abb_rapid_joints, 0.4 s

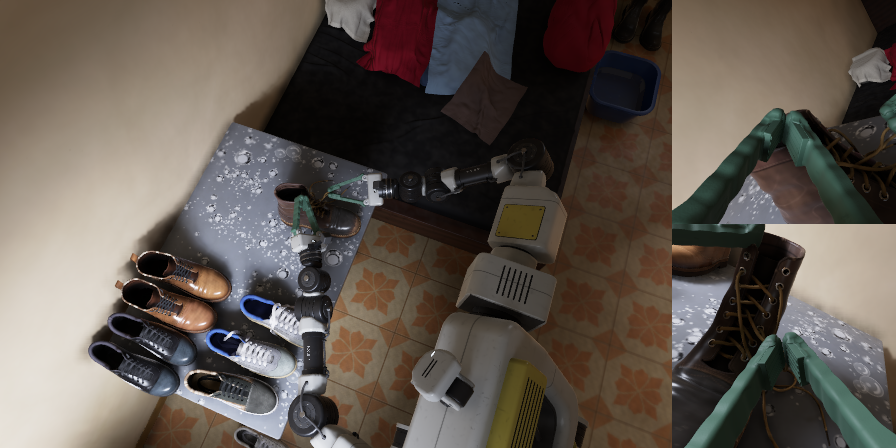R joints 41 93 -35 114 25 0 50, 673 -480 114, 92 36 -13, 38 -79 48, 0. L joints 109 -17 -83 57 9 -12 -160, 729 -390 192, 53 -85 5, -59 -40 -70, 0. Torso joints 209. Camera 352 135 1540, 17 -34 -93, -93 -38 -4
T_ROB_R: MoveAbsJ [40.7,92.6,-34.8,114.3,25.2,-0.4,50.0], vmax, fine, tool0;
T_ROB_R: g_MoveTo 0.0;
T_ROB_L: MoveAbsJ [109.0,-16.7,-83.2,57.3,9.0,-12.0,-160.2], vmax, fine, tool0;
T_ROB_L: g_MoveTo 0.0;
Set_torso [208.5];

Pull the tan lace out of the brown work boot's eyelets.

T_ROB_R: MoveAbsJ [40.6,94.0,-34.5,124.2,21.6,-16.4,56.0], vmax, fine, tool0;
T_ROB_R: g_MoveTo 0.3;
T_ROB_L: MoveAbsJ [108.8,-16.5,-83.4,57.1,8.7,-12.1,-160.2], vmax, fine, tool0;
T_ROB_L: g_MoveTo 0.4;
